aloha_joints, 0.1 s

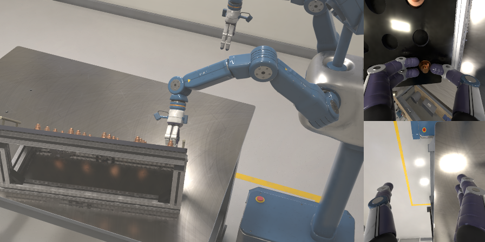R joints 163 -16 79 15 -83 -86, 533 -110 263, 0 0 -100, 1 100 0, 126, tips 0 -75 146, 12 74 147, -12 74 147. L joints 135 16 78 -57 -70 110, 577 492 79, -15 63 -76, 0 -77 -64, 20, tips 0 20 130, 12 -17 131, -12 -17 131. Torso joints 622. Camera 235 1811 1220, 19 -78 -59, -95 -30 10
[2.351, 0.287, 1.359, -0.996, -1.215, 1.919, 0.16, 0.000, 0.020, 0.130, 0.012, -0.017, 0.131, -0.012, -0.017, 0.131, 2.845, -0.282, 1.372, 0.270, -1.448, -1.508, 1.00, 0.000, -0.075, 0.146, 0.012, 0.074, 0.147, -0.012, 0.074, 0.147, 0.622]

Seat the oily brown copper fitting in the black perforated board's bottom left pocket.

[2.357, 0.278, 1.360, -0.987, -1.221, 1.917, 0.20, 0.000, 0.021, 0.130, 0.012, -0.020, 0.131, -0.012, -0.020, 0.131, 2.846, -0.281, 1.372, 0.269, -1.448, -1.508, 1.00, 0.000, -0.075, 0.146, 0.012, 0.074, 0.147, -0.012, 0.074, 0.147, 0.622]
